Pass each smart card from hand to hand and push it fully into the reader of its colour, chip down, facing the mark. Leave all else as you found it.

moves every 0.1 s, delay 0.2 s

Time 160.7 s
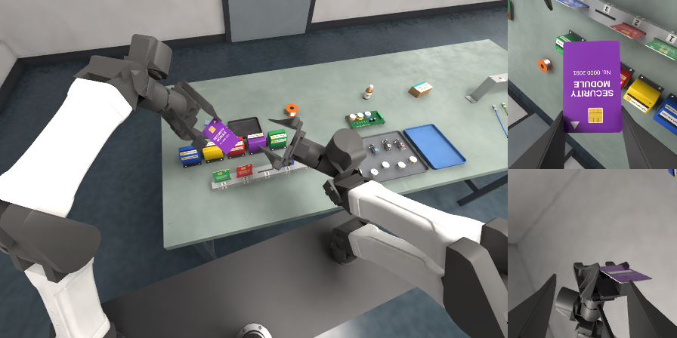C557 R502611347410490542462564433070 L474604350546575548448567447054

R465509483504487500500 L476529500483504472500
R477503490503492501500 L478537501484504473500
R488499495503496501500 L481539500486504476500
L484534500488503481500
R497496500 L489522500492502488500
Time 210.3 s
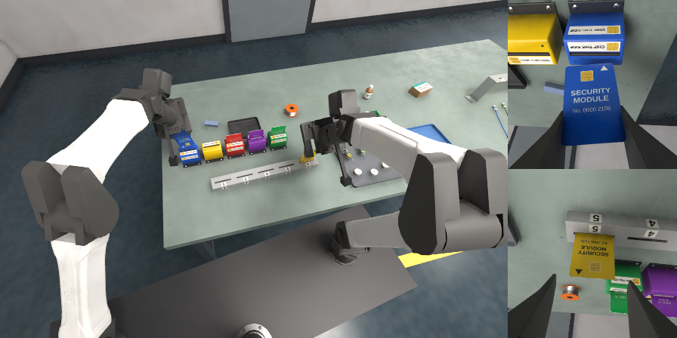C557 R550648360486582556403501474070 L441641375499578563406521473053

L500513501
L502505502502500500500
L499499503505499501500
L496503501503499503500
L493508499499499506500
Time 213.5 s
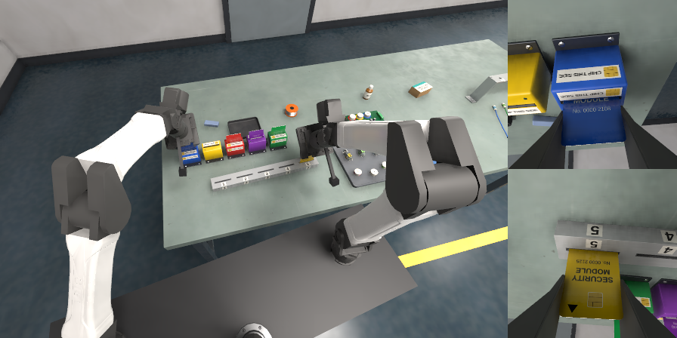C557 R548660367487582556403502476054 L442656375489580559404508472053

hold
R499497499500500500500 L501506500499500500517
R499490500501500500500 L500505499
R499483500 L500502498
R498477500502500500500 L502497496
R494472499504497502500 L503490494
R488470496506494503500 L505481492500500499500
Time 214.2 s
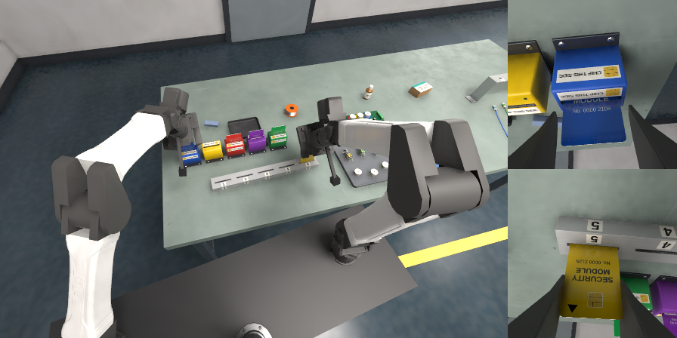C557 R548657366487582556403502476054 L442656375489580559404508472070

R481471492510489505500 L505466491500499495500
R473473489514485507500 L504453490500498490500
R465473483517481509500 L507450486497497484500
R459473480519478510500 L507454482493495479500
R455473480521476511500 L507464478488494475500
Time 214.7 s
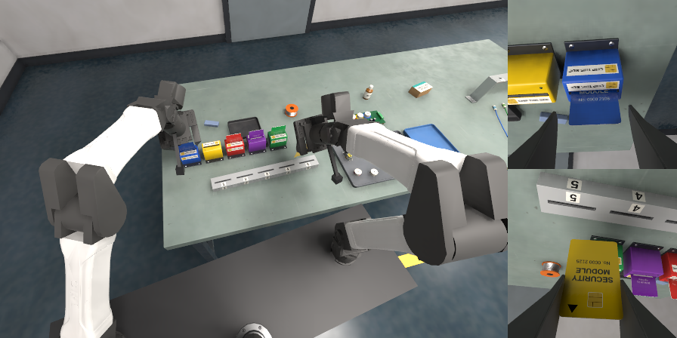C557 R539644363472571565408499461054 L444647369495583555406514470070

R453474481522476511500 L507472476484493473500
R452473481522476511500 L507475476483493472500
R453471480522476511500 L507477475482493471500
R453469479522476511500 L508474474482493470500
R454469479522476511500 L510469475483493471500
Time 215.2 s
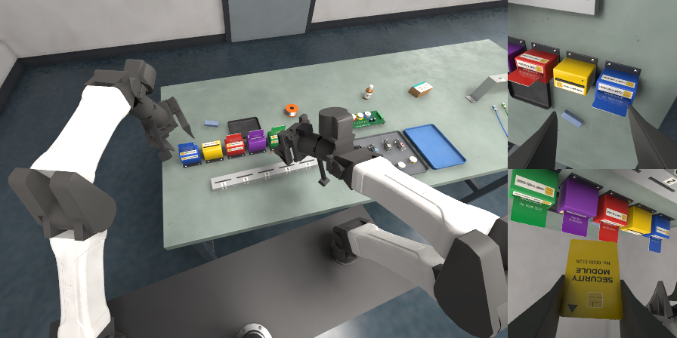C557 R517630354435538566430503429054 L448631358529588537422544456070

R454472479521476511500 L510469475482494471500
R455476477521476510500 L508472474481494470500
R454477476521476510500 L508471476482493470500
R455474475521476511500 L508468476484493471500
R458472477521477511500 L508463477486493472500
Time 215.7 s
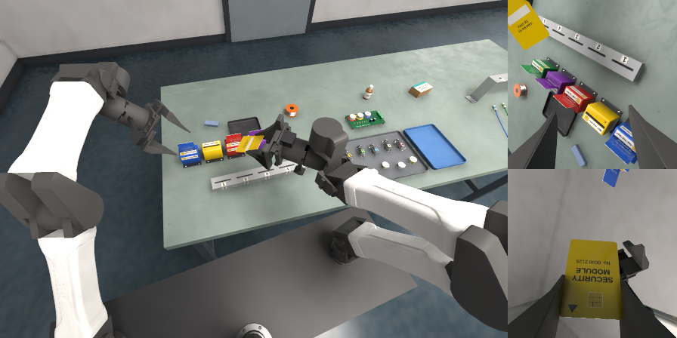C557 R495616344409504542460522411054 L452617346567572518454559434070

R462473479521478511500 L507460479489493472500
R467476483518482509500 L505466482491495476500
R475480487514487507500 L503475484493496482500
R485487492509492505500 L502486490495498489500
L501492494497499494500
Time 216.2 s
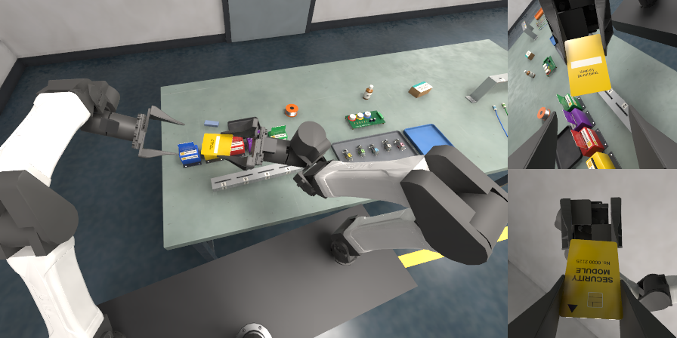C557 R477605334402480506485545412054 L456603336590541512487554417070

hold
hold
hold
L504496497
L509498497
L513500498501499500500
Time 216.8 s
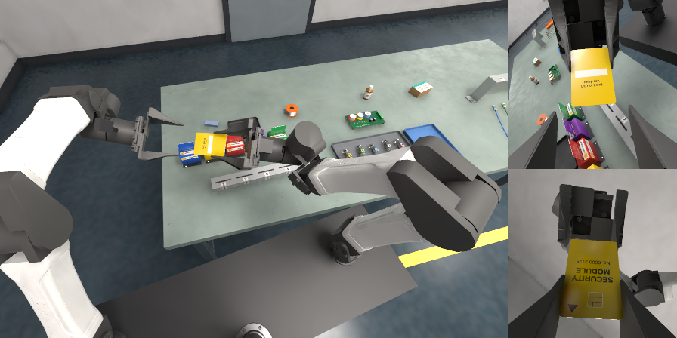C557 R475603333403477501487549414054 L457601335593535512491551415070

L518501498
L522501498502500501500
L524501498
L522502499
L519503499501500500500
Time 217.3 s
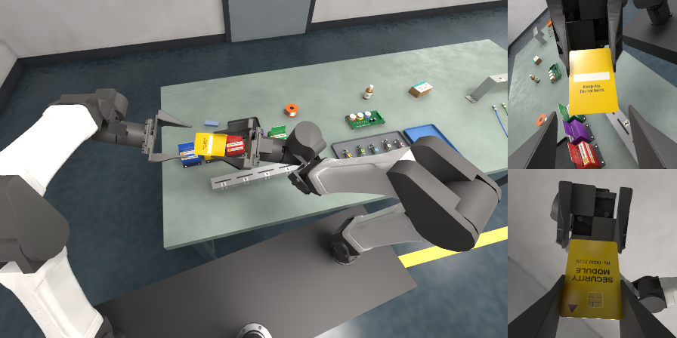C557 R475603333403477501487549414054 L463603335593535513492552415070

L514502499
L510501498
L507499497
hold
hold
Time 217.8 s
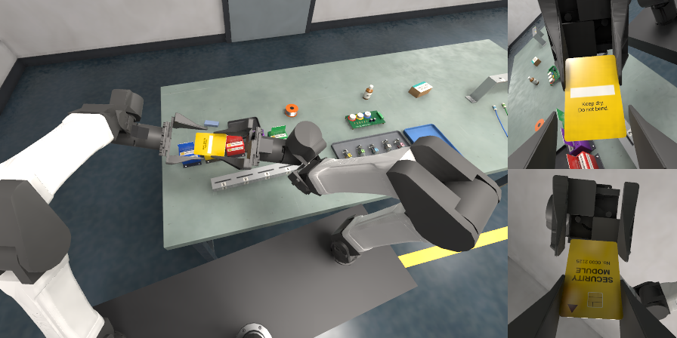C557 R475603333403477501487549414054 L471605335593535513492552415070

hold
L502497498501499500480
hold
hold
L501497499501500501494
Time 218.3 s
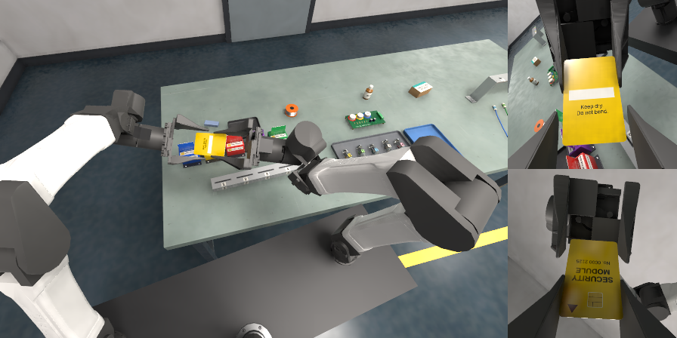C557 R475603333403477501487549414054 L472606335593535513492552415057

hold
L502496498
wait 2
R498497499501500500517 L501496500
R499497499 L501495501502500500500
R502498500500500501500 L500495502
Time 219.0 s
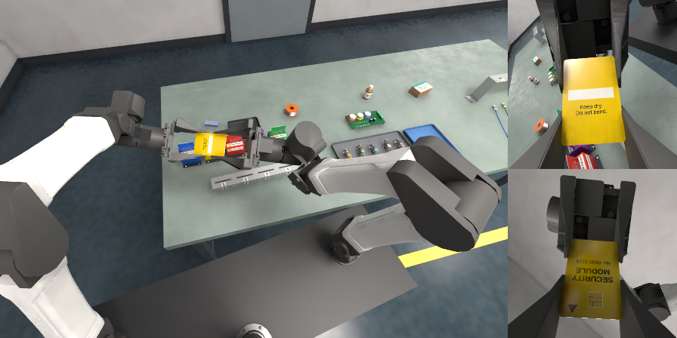C557 R475603333403477501487549414056 L472606335593534513493552415053

R506499500500500501500 L498496502502499500500
R512501498 L496499503501499501500
R519504499 L493503505501499504500
R525507501497503498500 L491507508503500508500
R529510503493506496500 L491511511507501513500
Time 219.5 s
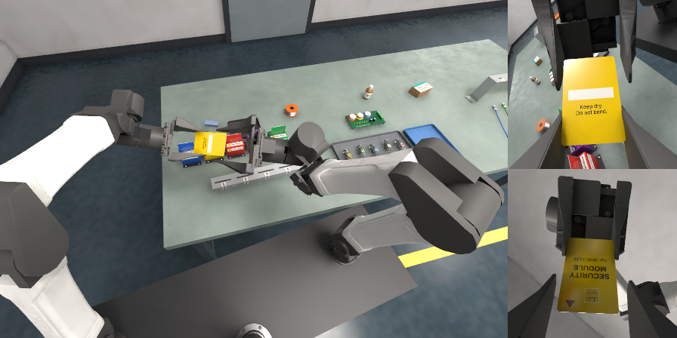C557 R477604333403477502487549413071 L471606336593535514493553415053

R529508508490511494500 L495519513510503520500
R527506515487515492500 L499525515513505525500
R526508518483518489500 L499527518514506528500
R526511519480519486500 L501527519515507530500
R527509519480520485500 L502526520515507530500
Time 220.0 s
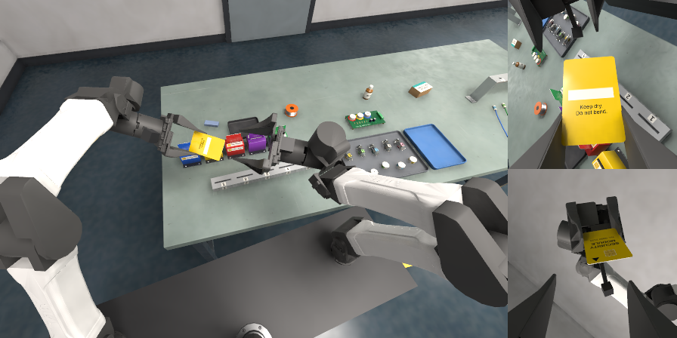C557 R490607337403488520477537410071 L468612341580558518472561426053

R528508519480520484500 L501526521516506530500
R528510517480519483500 L500526521516506529500
R526513516481518483500 L499525522517506529500
R522511513485514486500 L499525522517506529500
R517508510488511489500 L499526521516506530500
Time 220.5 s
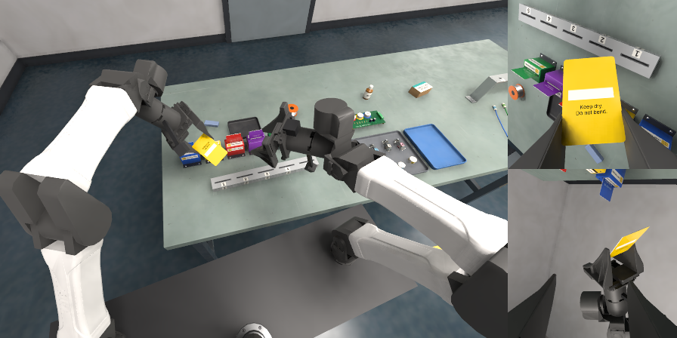C557 R503614346416526547455513412071 L468623350545584530435555447053

R511503507493507493500 L500526519515506530500
R506500505497504496500 L501526518515506529500
L500524517515506527500
R501499502 L499523514513505524500
L500516511510504519500
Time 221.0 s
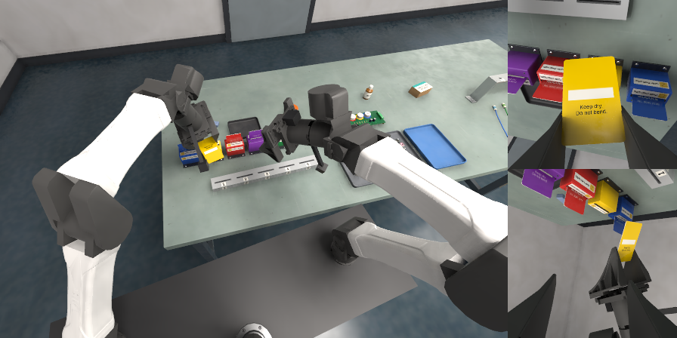C557 R508618349427544553445508417071 L468633359510586550412532464053

L501510509507503513500
L502504507505502507500
hold
hold
hold
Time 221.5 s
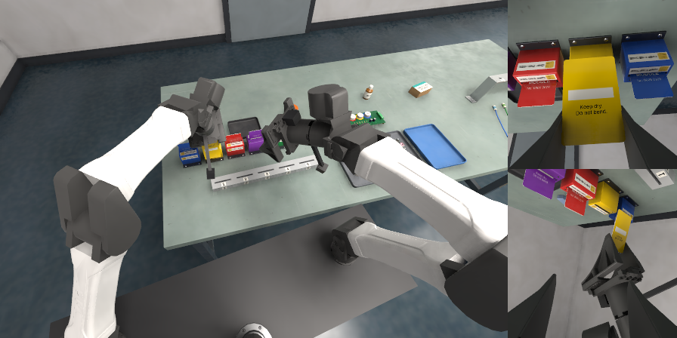C557 R509618349428544553445508417071 L467639364490577563405511472053

L497507504499500501500
L493508510501500500500
L494507516503500498500
L492506522505500497500
L491506527506500497500
L490504530508500496500
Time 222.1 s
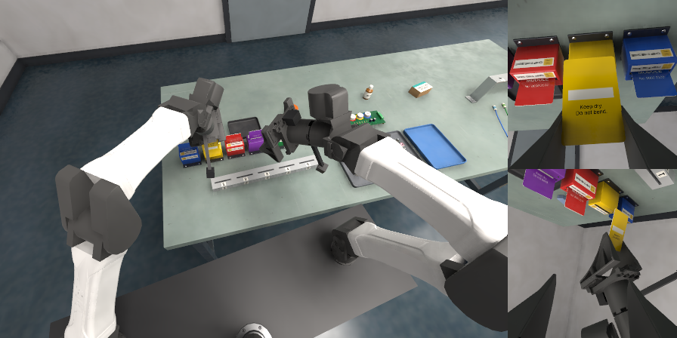C557 R509618349428544553445508417071 L466639367491575565405513472053

L492500528508500496500
L494498524507500497500
L497500516505500498500
L498502511
hold
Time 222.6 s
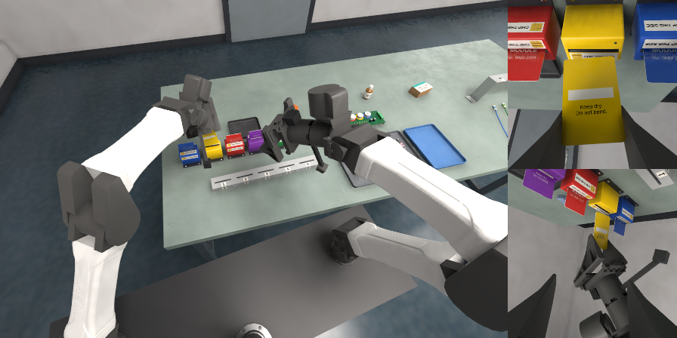C557 R509618349428544553445508417071 L462639379495567574406521473053

hold
hold
L501511500498501500500
L503516497496501500500
L502518497495501500500
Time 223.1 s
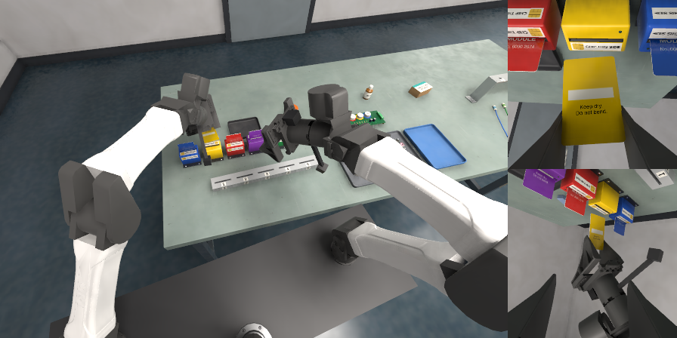C557 R509618349428544553445508417071 L462638381495566575406523474053

L500517498
L501515499497501501500
L501513500498500501500
L499507501501499500500
L497502502504498500500
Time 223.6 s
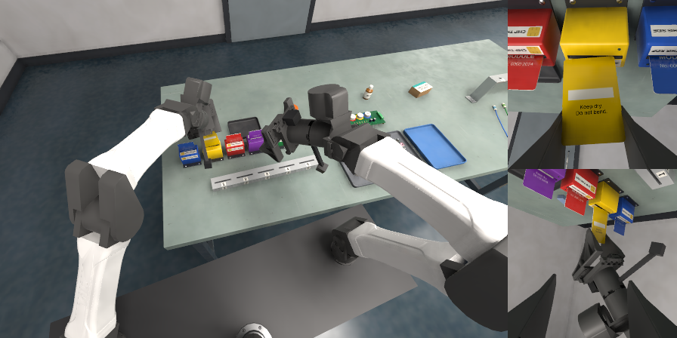C557 R509618349428544553445508417071 L463643380496568573406522474053

L494508500502498503500
L491515499498498507500
L490521495494499510500
L491526492492499511500
L497529491491500510500
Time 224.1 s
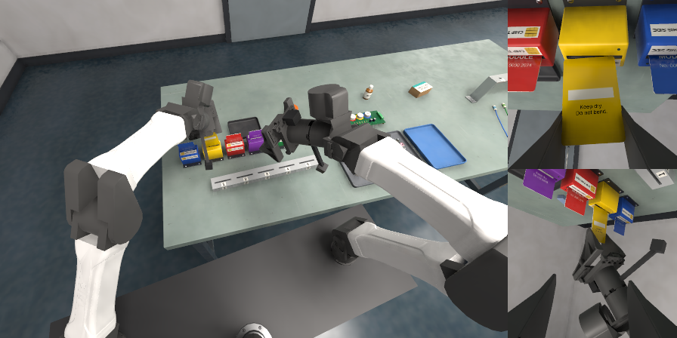C557 R509618349428544553445508417071 L462643380493567574405519474053

L502531490491501509500
L501529490
hold
hold
L496528488490501503500
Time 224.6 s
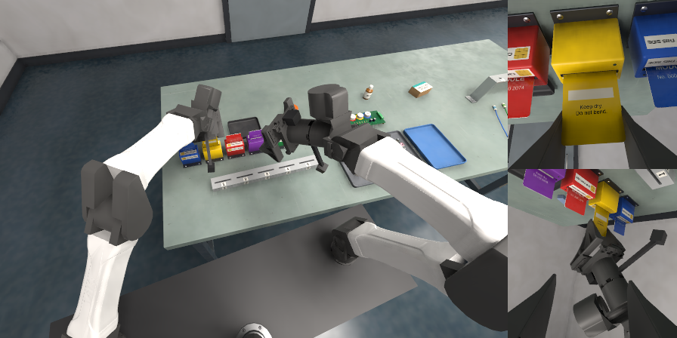C557 R509618349428544553445508417071 L463648380487569572404511473053

L493540485487501503500
L494550480485502504500
L492555475484502504500
L491562471482502505500
L490566468480502506500
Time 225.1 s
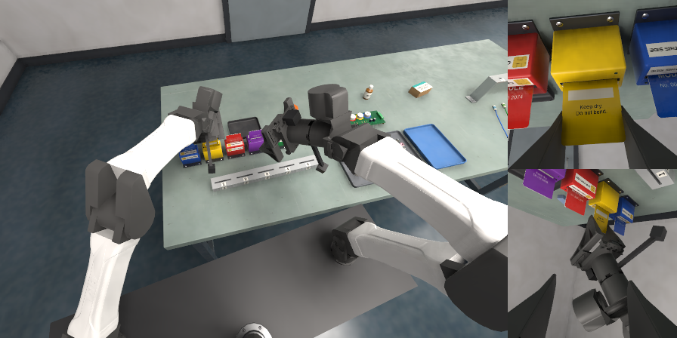C557 R509618349428544553445508417071 L463651380488570570404510473053

L488568464479502506500
L487572460477502507500
L487573456476502507500
hold
L488556468481501506500
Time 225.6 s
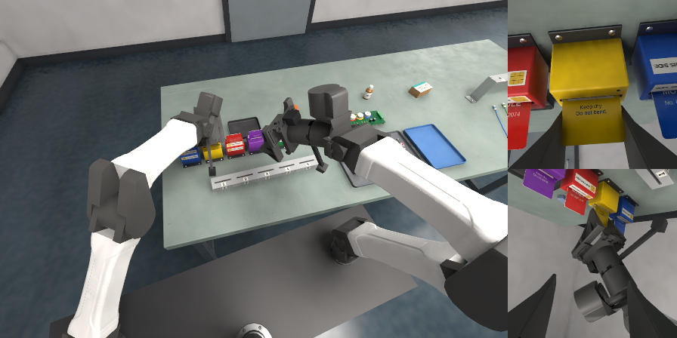C557 R509618349428544553445508417071 L463656380488570570404510473053

L492536482488501504500
L495520492494501502500
L497507499498500501500
L498505501499500500500
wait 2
L499506501499501500517
L499506500
L499502499
L499497497
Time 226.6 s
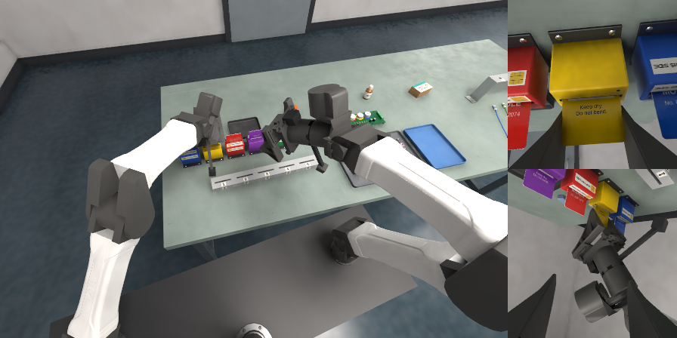C557 R509618349428544553445508417071 L462655380488569571404511473064

L499490493499499500500
L498482489500499500500
L493473484
L488466478501501500500
L481465473501502500500
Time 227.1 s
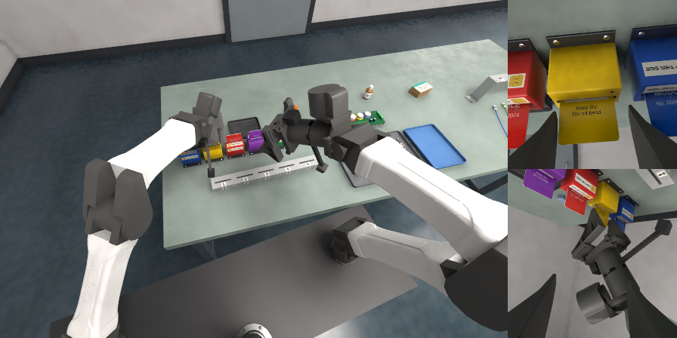C557 R509618349428544553445508417071 L462653377487571569404510472070

L470468469501502500500
L461475464499502500500
L458481460498502500500
L457485455497503500500
L459488453497504500500
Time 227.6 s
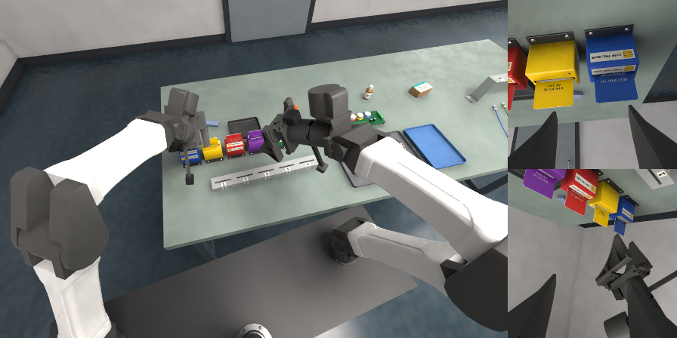C557 R509618349428544553445508417071 L450640363489572569404509475070

L463488459497503500500
L468488466498503500500
L476489475
L484492480
L491495488
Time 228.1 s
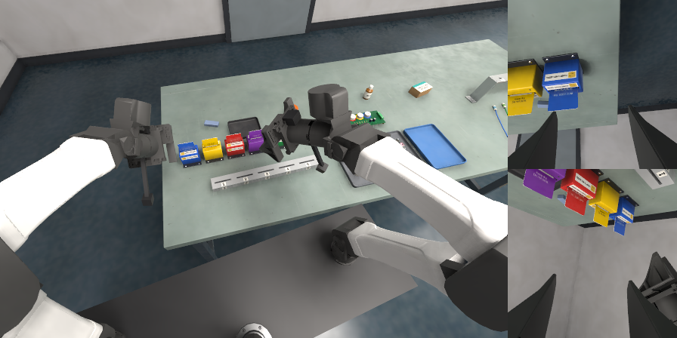C557 R509618349428544553445508417071 L432635344492575565403508479070

L496497493499501500500
hold
hold
hold
hold
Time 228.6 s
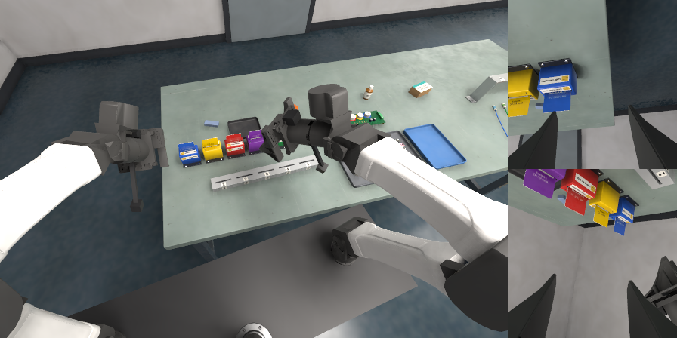C557 R509618349428544553445508417071 L429634340492576565402508480070

hold
hold
hold
hold
hold
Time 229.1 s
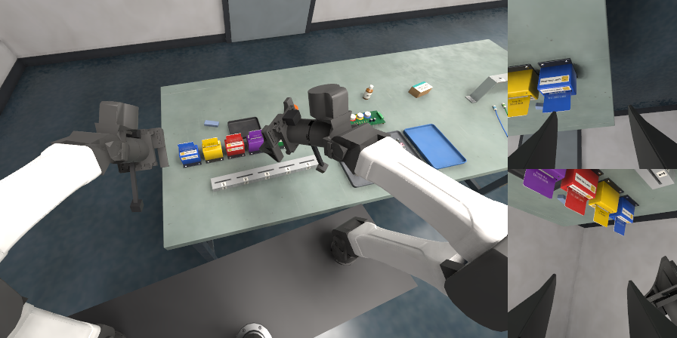C557 R509618349428544553445508417071 L429634340492576565402508480070

hold
hold
hold
hold
hold
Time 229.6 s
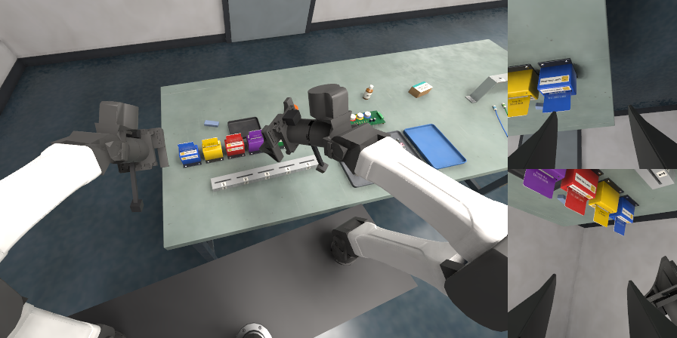C557 R509618349428544553445508417071 L429634340492576565402508480070

done
